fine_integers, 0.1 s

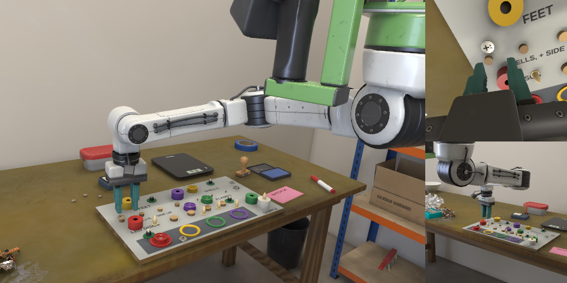R 885 108 799, -1 0 -100, -41 -91 0, 31. Camera 247 626 1234, 56 -77 -29, -79 -60 7
88465,10843,79896,30680,-6637,-111,3135

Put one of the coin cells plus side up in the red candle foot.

90667,10785,78650,30344,-7966,16,3135
